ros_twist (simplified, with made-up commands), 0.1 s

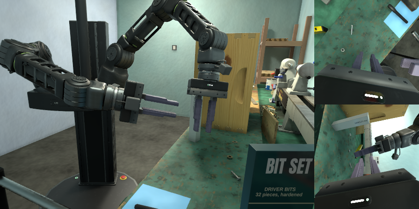R 519 413 173, -11 97 -20, -10 19 98, 22. L 503 507 109, 21 -10 -97, 2 -99 11, 26. Camera 1087 350 335, -97 3 -25, 3 100 2

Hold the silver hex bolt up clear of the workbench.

right_twist: {linear: {x: 0.000, y: 0.000, z: 0.000}, angular: {x: 0.00, y: 0.00, z: 0.00}}
right_gripper: {position: 0.022}
left_twist: {linear: {x: 0.145, y: 0.144, z: -0.108}, angular: {x: 0.18, y: 0.16, z: 0.17}}
left_gripper: {position: 0.026}
